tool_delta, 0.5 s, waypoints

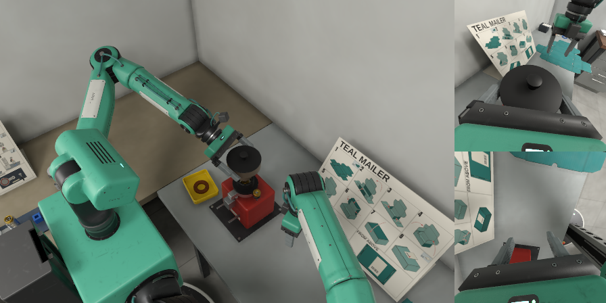R 143 921 492, 0 100 0, -56 0 -83, 70. L 12 885 704, 73 50 -47, -54 0 -84, 103. Base. Camera 1142, -4 76 65, 100 5 0

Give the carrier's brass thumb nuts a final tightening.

R500500500500500500500 L489502511500500500495 B500500500
